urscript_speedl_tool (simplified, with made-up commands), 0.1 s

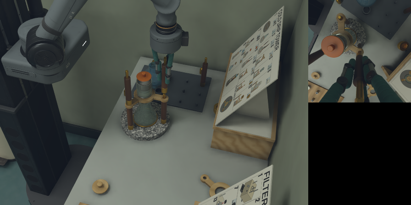R 38 830 935, 0 100 0, 52 0 85, 21. Camera 1852, 0 72 70, 100 0 0

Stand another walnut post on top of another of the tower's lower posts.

speedl(in_tool([-0.001, 0.002, 0.024, 0.00, 0.00, 0.00]), a=5)
rq_move(229)
